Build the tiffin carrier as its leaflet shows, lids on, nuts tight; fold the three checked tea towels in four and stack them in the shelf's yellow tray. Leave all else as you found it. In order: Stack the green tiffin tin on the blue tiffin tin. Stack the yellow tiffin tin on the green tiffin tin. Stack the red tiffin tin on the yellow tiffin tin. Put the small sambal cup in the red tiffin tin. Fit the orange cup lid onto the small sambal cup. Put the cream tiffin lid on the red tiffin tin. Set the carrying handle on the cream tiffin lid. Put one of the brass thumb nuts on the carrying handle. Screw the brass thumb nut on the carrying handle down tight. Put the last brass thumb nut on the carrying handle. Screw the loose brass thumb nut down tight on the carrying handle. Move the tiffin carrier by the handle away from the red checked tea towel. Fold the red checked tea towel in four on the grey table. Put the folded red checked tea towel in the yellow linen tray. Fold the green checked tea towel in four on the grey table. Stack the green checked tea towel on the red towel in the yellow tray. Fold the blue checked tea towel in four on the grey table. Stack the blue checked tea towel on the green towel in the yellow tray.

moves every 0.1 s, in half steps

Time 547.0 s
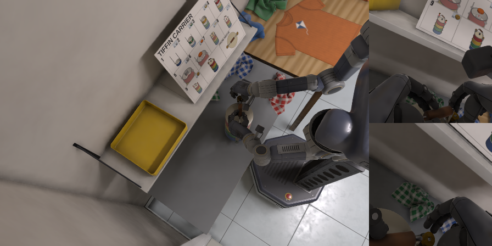C569 R524807391500600500424500565028t515525624i523568625m506568625r490541563l478540558e618779392 L522796366521547586597500476011t515466624i523440625m506441625r490457556l478458551e614770316

R503498500500442500500r500500502
R503498500500438500500r500500502l501500501
R501498499500438500500
R501498499500438503500r500500501
R503500500500438503500
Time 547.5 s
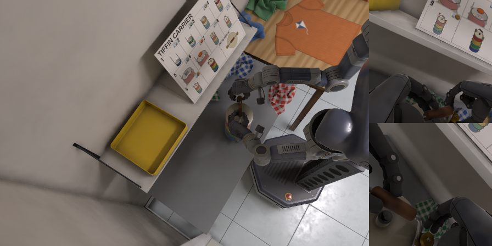C569 R524807391500600500400500510028t515525624i523568625m506568625r490541565l479539560e624780395 L522796366521547586597500476011t515466624i523440625m506441625r490457556l478458551e614770316

R503500500500438500500
R501498499500444500500
R501498499500468500500
R501498499501490501500
hold
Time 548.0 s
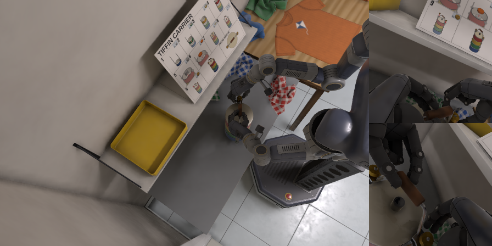C569 R524807391500600500404500472028t515525624i523568625m506568625r490541566l479539560e621779396 L522795366521547586597500476011t515466624i523440625m506441625r490457556l478458551e614770316

R503500500500500500500t500505500i500496500m500495500
hold
Rt500502500i500496500m500495500
Rt500499500i500496500m500495500
Ri500496500m500495500
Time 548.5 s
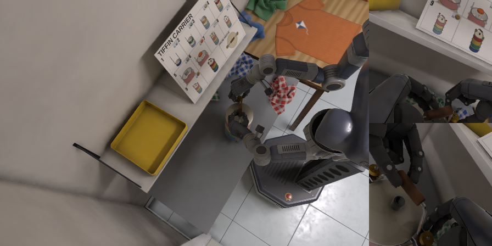C569 R524807391500600500404500472021t515527625i523563625m506562625r490541566l479539560e621779396 L522795366521547586597500476011t515466624i523440625m506441625r490457556l478458551e614770316

Ri500496500m500495500
Ri500496500m500496500
Ri500496500m500499499
Rt501509498i500498499m500497498
Rt502518495i499495497m499493496r500500498l500500498
Rt502523493i498492497m499490496r500500497
Rm499490496l501500497
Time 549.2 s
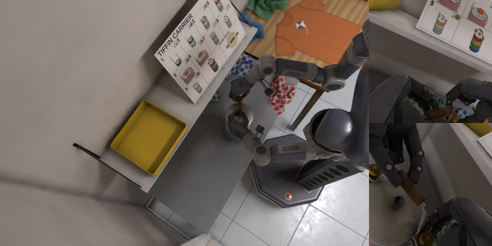C569 R524807391500600500404500472015t515529624i524560625m506558625r490541564l479539558e621779396 L522795366521547586597500476011t515466624i523440625m506441625r490457556l478458551e614770316

Ri498491497r500500497
Rt503522493i498490496m500489495r500500497l501501497
R501498499500506500500t504525491i498488495m500488494
R501498499500526500500t504526491m499487494r500500497l500500498 Lt500482494i499507498m500512494
R503498497500546500500t504527490r500501497l500500498
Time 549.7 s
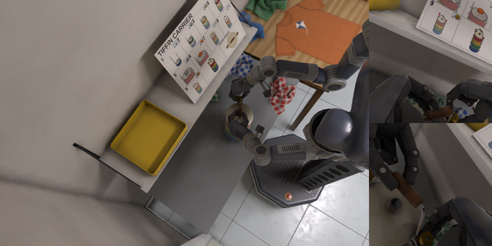C569 R524807391500600500401500485015t514529624i523559625m506557625r490540559l479540554e622780396 L522796366521547586597500476011t515466624i524440625m506441625r490457556l478458551e614770316

R503498497500556500500l500500498
R503498497500558500500t504528490r500501498l500501498
R502498496500558500500i498488495r500501498l500501498
R502498496500556500500t505527490m500487493
R502498496500556500500
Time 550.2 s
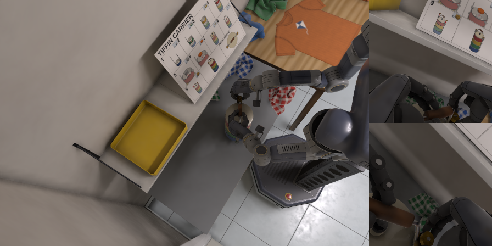C569 R524807391500600499407500538014t513529624i523559625m506558625r490542556l478541552e623780394 L522796366521547586597500476011t515466624i524440626m506441625r490457556l478458551e614770316

R502498496500558500500
R502498496500558500500
R502498496500552500500
R500498494500530500500
hold
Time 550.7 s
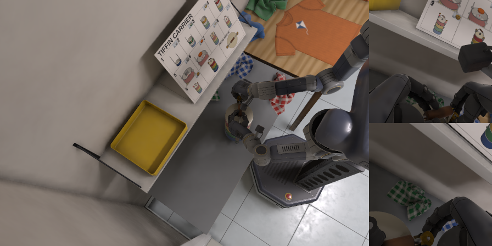C569 R524807391500600500430500572015t513529624i523559625m507558625r490542556l478541551e617778391 L522796366521547586597500476011t515466624i524440626m506441625r490457556l478458551e614770316

R502498496
R502498496500500500500
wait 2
Rt504519494i499491497m499490495r500501500
Rt501506499i500497499m500497499 Lt501482493
Rt500499500i500501500m500501500r500499500
Rt500498500i500502500m500502500r500499500
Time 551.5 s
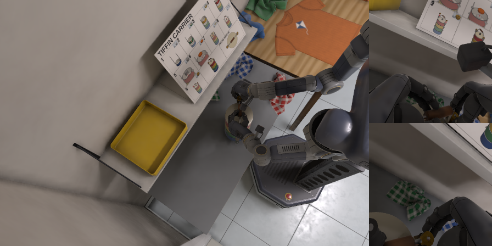C569 R524807391499600500431500572018t513527624i523561625m506560626r490542556l478541551e616778391 L522796366521547586597500476011t515466624i524440626m506441625r490457556l478458551e614770316

Rt500497500i499503500m500503500
Rt501496500i500504500m500505500
Rt501496500i500506500m500508499r500498503l501498502
Rt501499500m500508499r500499506l500498505
Rt501501500i501503500m500504500l500499504
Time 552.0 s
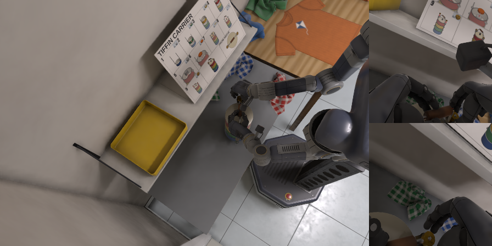C569 R524807391500600500430500572030t514524624i523567625m506569625r490540560l478539555e616778391 L522796366521547586597500476011t515466624i524440626m506441625r490457556l478458551e614770316

Rr500500503l500500503
R503498500500496500500t501501500m500499500r500500502l501500502
R503498500500484500500m500499500r500500502
R504500499500468500500l500500502
R503500497500452500500r500500502l500500502
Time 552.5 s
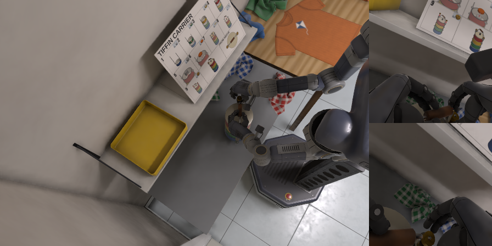C569 R524807391500600500419500558028t515525624i524568625m506569625r490540564l479539558e618779392 L522796366521547586597500476011t515466624i524440626m506441625r490457556l478458551e614770316

R501498499500442500500r500500502
R503498500500440500500
R504498502500438500500l500500501 Lt502482494
R503498500500438503500
R503500500500438503500
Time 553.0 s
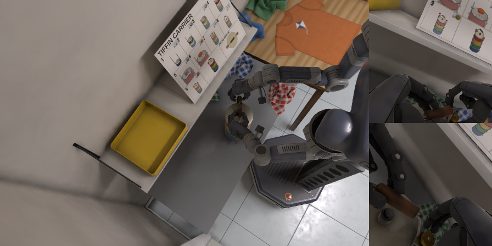C569 R524807391500600499400500504028t515525624i524568625m506569625r490540566l478539560e624780395 L522796366521547586597500476011t515466624i524440626m506441625r490457556l478458551e614770316

R503500500500438500500
R501498501500444500500
R501498501501466501500
R501498499
hold
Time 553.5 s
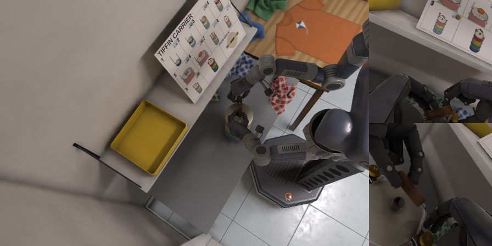C569 R524807391500600500404500472028t515525624i524568625m506569625r490540566l478539560e621779396 L522796366521547586597500476011t515466624i524440626m506441625r490457556l478458551e614770316

Rt500504500i500496500m500495500
hold
Rt500504500m500495500
Rt500499500i500496500m500495500
Rm500495500
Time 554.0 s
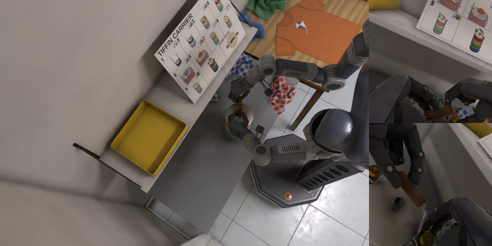C569 R524807391500600500404500472021t515527624i524563625m506562625r490540566l478539560e621779396 L522796366521547586597500476011t515466624i524440626m506441625r490457556l478458551e614770316

Ri500496500m500495500
Ri500496500m500499500
Ri500496500
Rt500502500i500501500m500498499
Rt501511498i499497499m500494498r500500499l501500499
Rt502518495i498494497m499490496r500500497l501500497
Rt502521494i498491497m499489495
Rr500500497l501500497
Rm500489495r500500497l501500497
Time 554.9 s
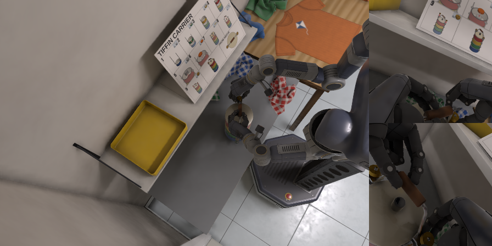C569 R524807391500600500404500472015t515529624i523558625m506559625r491540563l479539557e621779396 L522796366521547586597500476011t515466624i524440626m506441625r490457556l478458551e614770316

R503498500500506500500
R503500500499526499500r500500497l500500498
R503500500500546500500r499500497l500500498
R504498499500556500500
R504498499500558500500t503522493i498491497m499487495r500501498l500501498
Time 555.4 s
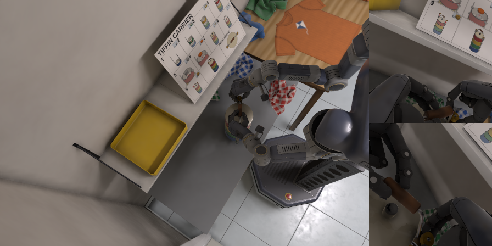C569 R524807391500600500400500501015t514529624i523558625m507559625r490540558l479539553e623780395 L522796366521547586597500476011t515466624i524440626m506441625r490457556l478458551e614770316

R501500499500558500500t503519494i499492497m499488495
R501500499500558500500t506522493i498491497m499487494r500501499e489498485
R503500497500556500500t506525491i498490496m498486493r499501499l500501499
R503500497500556500500t506528490i498489496m498484492
R503498497500558500500r500501499l500501499
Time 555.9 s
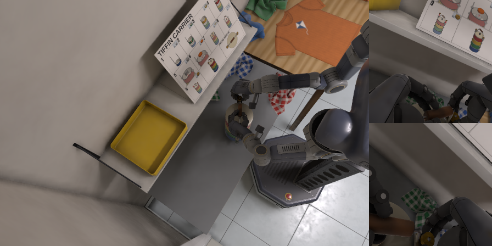C569 R524807391500600500415500552014t513529624i523558625m505559625r490541557l478541551e620779392 L522796366521547586597500476011t515466624i524440626m506440625r490457556l478458551e614770316

R500498497500552500500t505527490r500502499
R500498497500530500500t505526490i497488495
R502498496499510499500
hold
hold
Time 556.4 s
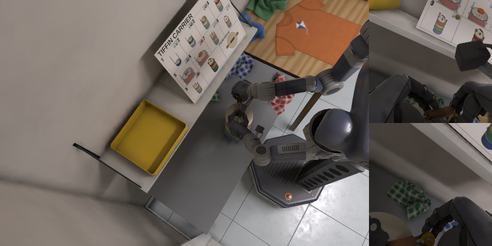C569 R524807391500600500430500572013t513530624i523558625m504559626r490543556l478541551e616778390 L522796366521547586597500476011t515466624i524440626m506441625r490457556l478458551e614770316

Rt504519494i499492497m501489495
Rt501506499i500498499m500497499
Rt500499500i500501500m500501500
Rt500498500i499502500m499502500
Rt500497500i499503500m500503500
Rt501496500i500505500m500504500
Rt502496500i500508500m501507499r500499502l501498503
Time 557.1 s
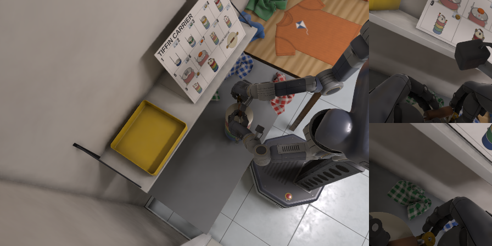C569 R524807391500600500430500572022t512526624i523562625m504564626r490543556l478541551e616778390 L522796366521547586597500476011t515466624i524440626m506440625r490457556l478458551e614770316

Rt502499500m501507499r500498506l500498505
Rm502504499r500499504l500499504
Rm501500500r500497504l500500502
R503500500499496501500r500498504l500500503
R504500502499484501500l500501503
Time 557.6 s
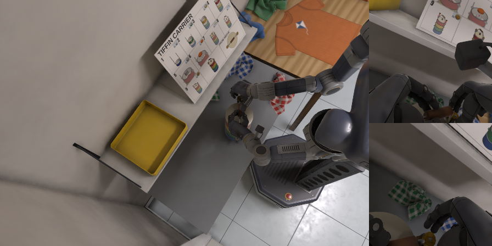C569 R524807390500600499429501571029t514525624i523568625m506569625r490539562l478540556e616778390 L522796366521547586597500476011t515466624i524440626m506441625r490457556l478458551e614770316

R504500502501468501500t501500500l500500503
R504500502501452501500r500501502
R503498500500442500500
R503498500500440500500l501500501
R503500500500438500500
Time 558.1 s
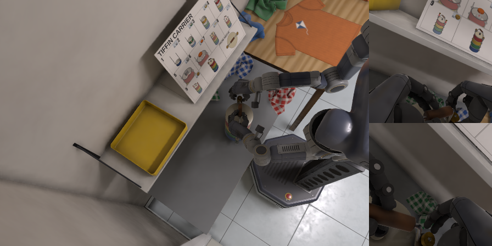C569 R524807391500600500406500533028t515525624i523568625m506568625r490540566l478540559e623780394 L522796366521547586597500476011t515466624i524440626m506440625r490457556l478458551e614770316

R503498500500438500500l501499501
R503498500501438501500
R503500500501438501500 Lt503482493i499507497
R503500500500444500500
R501498499499466501500
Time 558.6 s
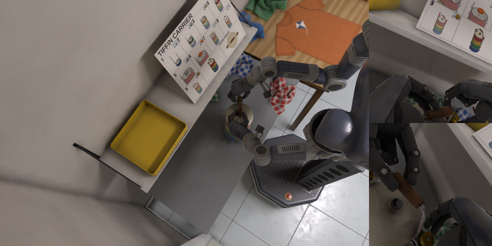C569 R524807391500600500403500477028t515525624i523568625m506568625r490540566l479539560e622780396 L522796366521547586597500476010t516466624i524440625m506441625r490457556l478458551e614770316

hold
hold
Rt500504500i500496500m500495500
hold
Rt500504500m500495500
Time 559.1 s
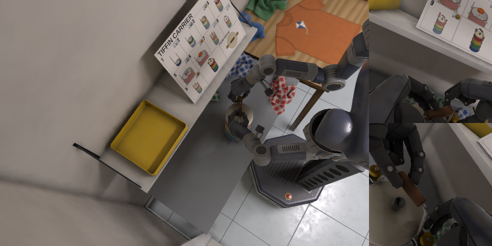C569 R524807391500600499404499472024t515527624i523566625m506565625r490540566l479539560e621780396 L522796366521547586597500476010t516466624i525440625m506440625r490457556l478458551e614770316

Rt500499500i500496500m500495500
Rt500498500m500495500
Ri500496500m500495500
Ri500496500m500499500
Ri500496500
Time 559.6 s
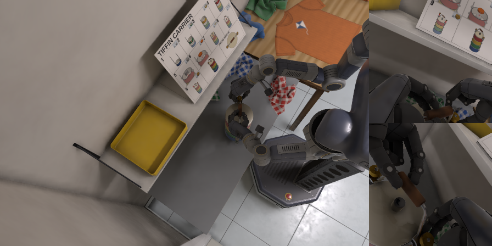C569 R524807391500600499404499472020t515525624i523560625m506560626r490540566l479539560e621779396 L522796366521547586597500476010t516466624i525440625m506441625r490457556l478458551e614770316

Ri500496500m500501499
Rt500508498i500499499m500495498l500500499
Rt501519495i499494497m500490496r500500497l500500498
Rt502521494i499493497m500489496l501500497
R503498500r500500497
Ri499493497m499489495r500500497l501501497
R503498500500506500500i498492497m499488495r500500497
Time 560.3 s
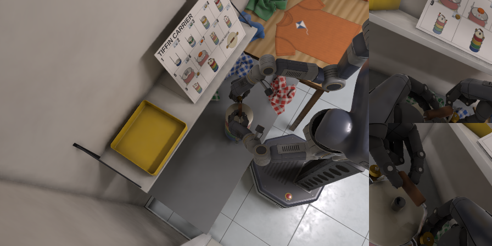C569 R524807391500600499404499472015t516528624i524558624m507559625r490540562l479539556e622780396 L522796366521547586597500476010t516466624i525440625m506441625r490457556l478458551e614770316

R503498500500526500500t501519494r500500497l500500498
R501498499501546499500t501520494r500500497l500500498
R503498500500556500500l500500498
R503500500500558500500t504519495i499494498r500501498l500501498
R503498500500558500500t506520494i499493498m499487494r500501498l500501498
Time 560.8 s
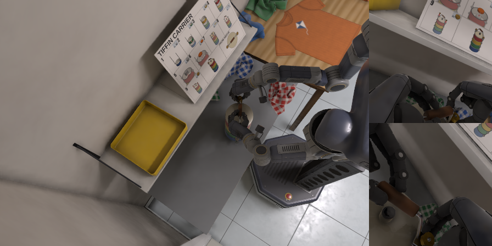C569 R524807391500600500401500512015t512529624i523557624m507560626r491540558l479540553e624780395 L522796366521547586597500476010t516466624i525440625m506440625r490457556l478458551e614770316

R501498499500556500500t506518494i499494498m499488494
R503500497500556500500t506520494i498493498m499487494r499501499l500501499
R503500497500558500500t506523493i498492497m499486493l500501499
R503498497500558500500t506525491i498490496m499484492r499501499
R502498496500552500500t506526490i498489495r500502499
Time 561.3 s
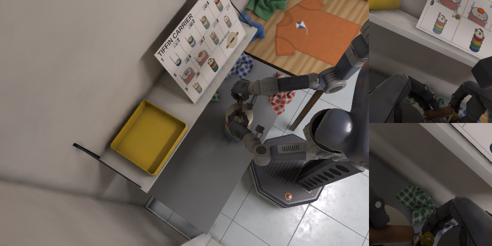C569 R524807391500600500421500562014t514529624i524557625m507559626r490541557l478541551e619779392 L522796366521547586597500476010t516466624i524440625m506441625r490457556l478458551e614770316

R502498496500530500500
Ri497490496m497483492
hold
Rt508526490m497483491
Rt506519494i498493497m499488494
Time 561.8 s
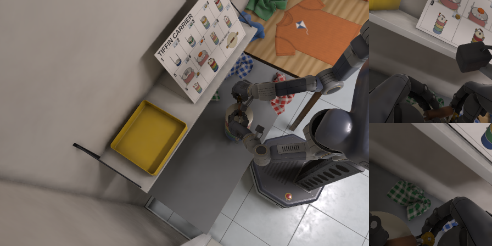C569 R524807391500600500430499571014t513530624i524557625m505559626r490543556l478541551e616778391 L522796366521547586597500476010t516466624i524440625m506441625r490457556l478458551e614770316

Rt501505499i500497499m501497499
Rt498499500i501500500m503502501
Rt498497500i500501500m502503500
Rt499497500i500503500m501503500
Rt500496500i500505500m500505500
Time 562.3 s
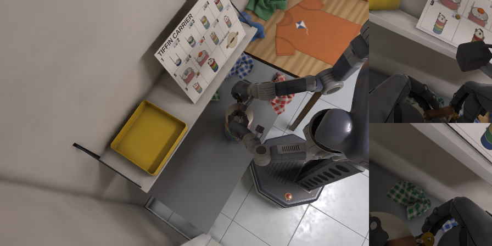C569 R524807391500600500430500572019t513527624i524559625m507562626r490543556l478541551e616778391 L522796366521547586597500476010t516466624i524440625m506441625r490457556l478458551e614770316

Rt501497500i500508500m500507499r500499502l501498503
Rt502499500r500498506l500498505
Rm500503499r500499504l500499504
R503500500t501501500m499500500r500497504l500500502
R503500500500498500500i500501500r500498504l500500502
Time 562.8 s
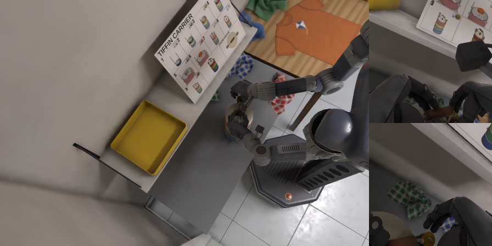C569 R524807391500600500430500571029t514524624i524567625m507569625r490541561l478540555e616778391 L522796366521547586597500476010t516466624i524440625m506441625r490457556l478458551e614770316

R503500500500484500500m500499500
R503500500500468500500
R503500500500452500500r500501501l501500502
R503500500499442501500r500501501
R503498500499440501500r500501501
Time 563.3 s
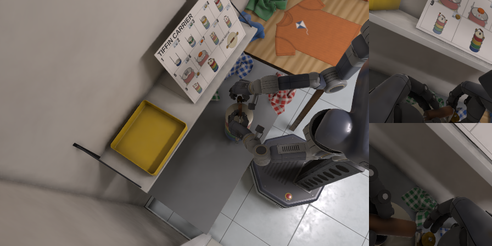C569 R524808391500600500410500544028t514525624i524568625m507569625r490540565l479539558e622779394 L522796366521547586597500476010t516466624i524440625m506441625r490457556l478458551e614770316

R503498500500438500500r500500501l500500501
R503498500500438500500r500500501
R503500500501438501500
R503498500501438501500
R503498500500444500500
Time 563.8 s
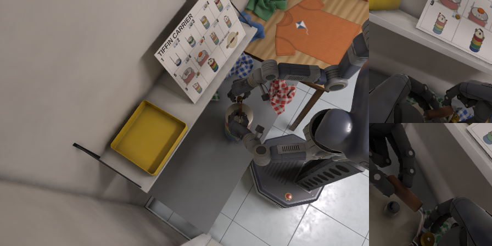C569 R524807391500600500401500487028t514525624i524568625m507569625r490540566l478539559e623780396 L522796366521547586597500476010t516466624i524440625m506441625r490457556l478458551e614770316

R503498500499466501500
hold
hold
Rt501504500i499497500m500495500
hold
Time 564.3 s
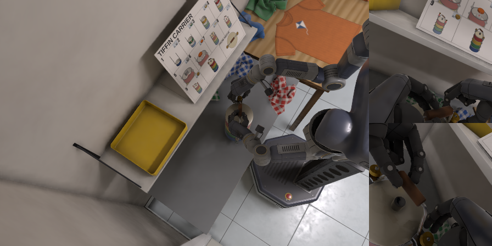C569 R524807391500600499404499472028t514525624i524568625m507568625r490540566l478539559e622780396 L522796366521547586597500476010t516466624i524440625m506441625r490457556l478458551e614770316

Ri500497500m500495500
Rt500498500i500497500m500495500
Ri500497500m500495500
Ri500497500m500495500
R501500499i500497500m500495500
Ri500497501m499500500
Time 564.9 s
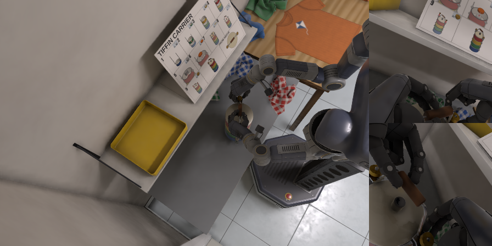C569 R524807391500600499404499472021t515524624i524562625m507559626r490540566l478539559e622780396 L522796366521547586597500476010t516466624i524440625m506441625r490457556l478458551e614770316

Ri500497500
Ri500496500m500501499
Rt501507499i500498499m500495498r500500499
Rt502517496i499494497m500490496r500500497l501500498
Rt503525493i498490496m499486495
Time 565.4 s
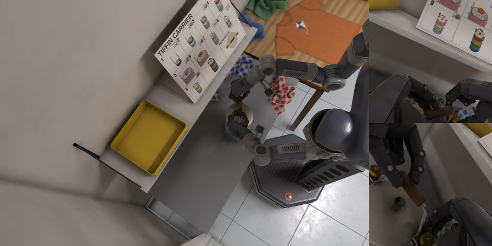C569 R524807391500600499404499472016t515527624i524558624m506559625r490540564l479539558e622780396 L522796366521547586597500476010t516466624i524440625m506441625r490457556l478458551e614770316

Rt502524492i498490496m499486494r500500497l501500497
Rt502524492r500500497
Ri498490496m499486493r500500497l500500498
R503498500501506499500t501524492r500500497l500500498 Lt503482494i498506498m499513493
R503498500501526499500r500500497l500500498
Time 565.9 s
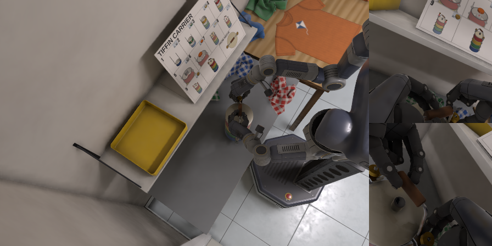C569 R524807391500600500403500477014t515528624i524557624m504558625r490540560l479540555e622780396 L522796366521547586597500476010t516466624i524440625m506441625r490457556l478458551e614770316

R503498500500546500500
R503498500500556500500t502523492m501486493r500501498l500501498
R501498499500558500500
R501498499500558500500
R501498499500556500500t504515496i498494498m500489495r499501498l500501498
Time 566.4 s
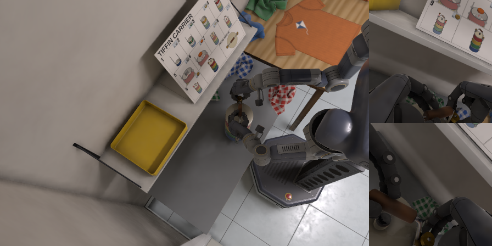C569 R524808391500600500404500528014t512529624i524557624m505558625r491541558l479541552e623780395 L522796366521547586597500476010t515466624i524440625m505441625r490457556l478458551e614770316

R503498497500556500500t505518495i498493498m500487495e482498483
R503498497500558500500t506516496i498495498m500488495
R503498497500558500500t506518495i498493498m500487494r500502499
R503500497499552501500t506521493i498492496m500485492
R502498496499530501500t506523492i498490496m500484492
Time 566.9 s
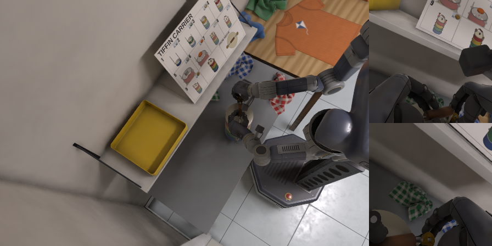C569 R524807391499600500429499571014t511529624i523557624m507559626r490543556l478541551e617779391 L522796366521547586597500476010t515466624i524440625m505441625r490457556l478458551e614770316

R502498496499510499500t508523492
hold
Ri498491497m497484492
Rt506517496i498494498m498489495
Rt501505499i499498499m500497499
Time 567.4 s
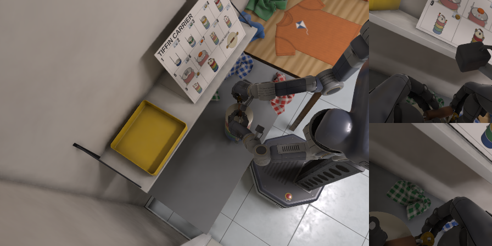C569 R524807391500600500431500572015t513529624i523558625m506559626r490543556l478541551e616778390 L522796366521547586597500476010t515466624i524440625m505441625r490457556l478458551e614770316

Rt499499500i500501500m502501500
Rt499498500i500502500m501502500
Rt500496500i500503500m501503500
R503500497t500496500i500505500m501504499
Rt502496500i500507500m500508498r500499502l501498503
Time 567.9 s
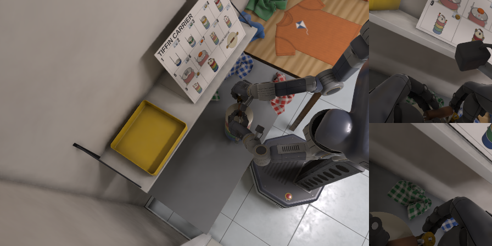C569 R524807391500600500430500572025t511524624i524562625m508565626r490543556l478541551e616778390 L522796366521547586597500476010t515466624i524440625m505441625r490457556l478458551e614770316

Rt503500500i500506500m498507498r500498506l500498505
Ri500504500m498503499r500498505
hold
R503500500500496500500r500498503l500501503
R503500500500482500500i500501500r500498503
